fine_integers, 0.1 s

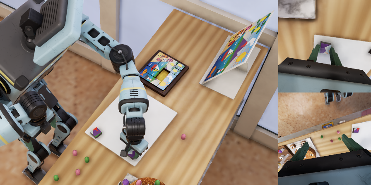R 357 -244 224, 0 0 -100, 0 100 0, 110. L 614 -17 31, -1 0 -100, -99 11 1, 35. Base. Camera 1023 -700 1579, -29 50 -81, 82 57 5
35689,-24370,22351,2,-31415,-4,11000,61391,-1712,3111,20891,-23377,-69,3490,0,0,0

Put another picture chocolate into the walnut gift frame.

35686,-24371,22353,8,-31417,-5,11000,61413,-1572,4111,20896,-23373,-54,3000,0,7,0
